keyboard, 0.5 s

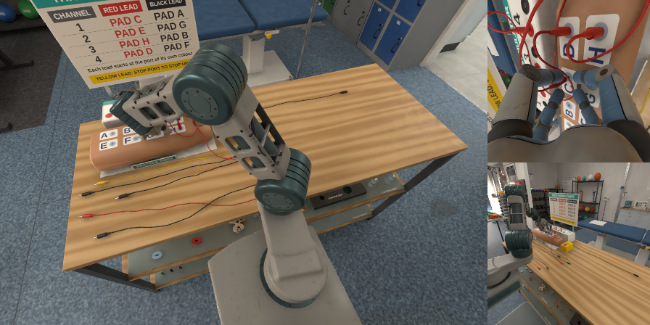R -314 584 565, -21 79 58, -51 42 -75, 30, tips 0 -25 157, 23 0 157, 0 24 157, -24 0 157. Base. Head -18 56. Camera 1526, 0 83 56, 100 0 0

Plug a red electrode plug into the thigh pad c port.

> a1 r2 w8 k3 l1 z2 index 1 0 0
